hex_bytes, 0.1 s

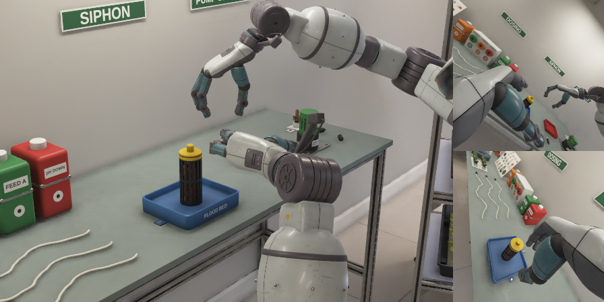R -8 486 1543, -1 100 0, -99 -1 -11, 61, tips 21 17 153, 30 98 154, 6 98 154. L 66 448 1202, 19 23 95, 98 5 -21, 119, tips 21 14 152, 30 -130 154, 6 -130 154. Base. Camera 747, 0 36 93, 100 0 0

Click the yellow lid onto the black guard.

done
